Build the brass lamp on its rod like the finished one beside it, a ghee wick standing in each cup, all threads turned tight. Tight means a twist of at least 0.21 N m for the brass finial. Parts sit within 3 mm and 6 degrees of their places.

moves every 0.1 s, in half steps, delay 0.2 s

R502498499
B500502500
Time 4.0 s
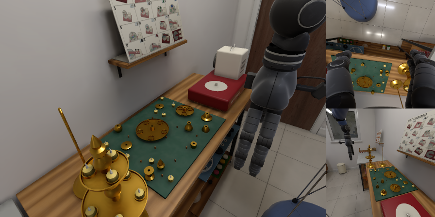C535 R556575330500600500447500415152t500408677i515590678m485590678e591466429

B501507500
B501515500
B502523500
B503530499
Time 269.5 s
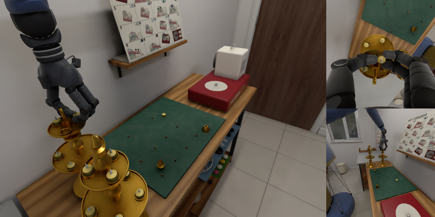C535 R438577356503600500596498471009t500482658i515514660m485513660e540461378

Rt500497500i500503500m500503500
Rt500496500i500505500m500505500
Rt500495500i500507500m500508500
Rt500498500i500505500m500506500
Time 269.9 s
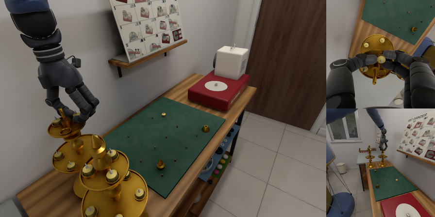C535 R438577356502600500596498471014t500479659i515516660m485515660e540461378

hold
hold
hold
hold
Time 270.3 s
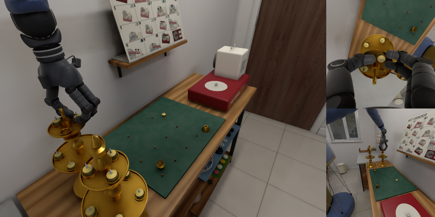C535 R438577356502600500596498471023t500476659i515522661m485522660e540461378

hold
R501478498t500499500i500502500m500502500
R505458503500502500500
R523456520499512502500
R544472539499522502500t500499500
R560508558497538501500
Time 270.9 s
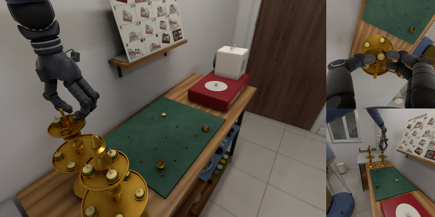C535 R438572357502600500595498469025t500476659i515523661m485523661e541459378

R567544565497552501500e558540575
R570562567497556501500
R570558567497556501500
R572558568497558501500
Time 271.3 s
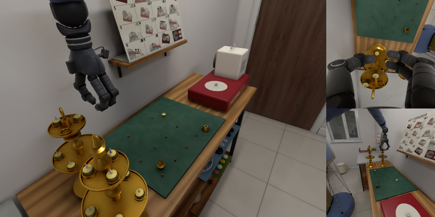C535 R452576370500600498580498441026t500475659i515524661m485524661e554462392

R569556569497558501500e570554567
R567558572497556501500e570550560
R563558574497556501500
R559560576499558502500
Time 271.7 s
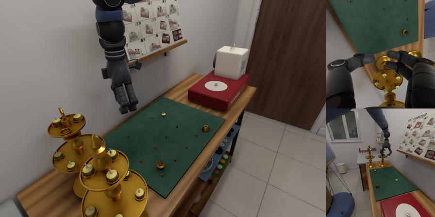C535 R467590386498600496547497412026t500475659i515524661m485524661e570473408

R555560579501558503500
R551558581501556503500e565552539
R549558584501558503500e560548533
R546556585501558503500e559550530
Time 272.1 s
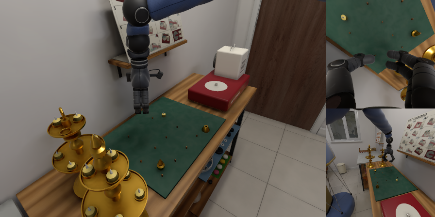C535 R480604404494600496505497400026t500475659i515524661m485524661e586485420

R544558585502556504500e552550526
R543558590502556504500e546548521
R540556590501556503500
R539556585501556503500
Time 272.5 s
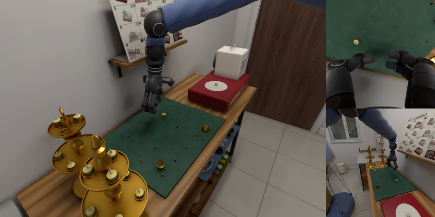C535 R490617424491600500462496408026t500475659i515524661m485524661e599495427

R537556578502552504500
R524546550502532504500
R510534517502512501500e499520502
R503520499
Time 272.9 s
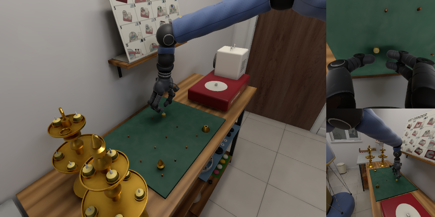C535 R498630442490599503429495430026t500475659i515524661m485524661e607505430

R499508497
R499502497502500501500
hold
hold
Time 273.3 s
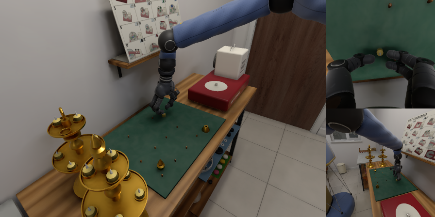C535 R498635443490599504427495432026t500475659i515524661m485524661e608508430

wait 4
R499496497
hold
hold
hold
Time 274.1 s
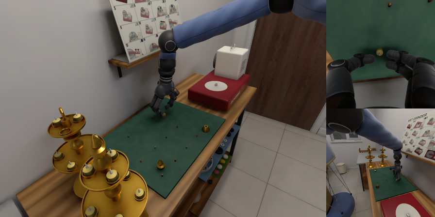C535 R498635443490599504427495432026t500475659i515524661m485524661e607508430

R503510499
R503524502
R503530502
R503530499
R501522498
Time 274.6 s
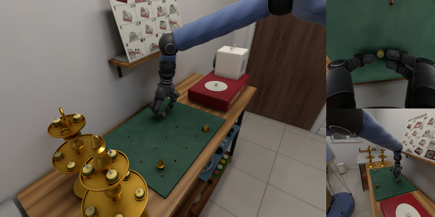C535 R499640444490599504427495432026t500475659i515524661m485524661e607511431

R499514497
hold
hold
hold
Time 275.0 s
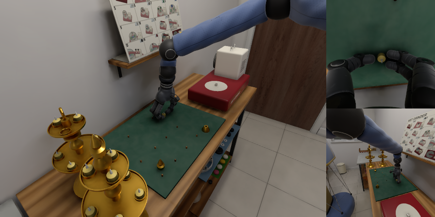C535 R499644444490599504427495432026t500475659i515524661m485524661e606513431

Rt500505500i500494499m500494499
hold
Rt500505500
Rt500503500i500495500m500495500
Rt500503500i500495500m500495500
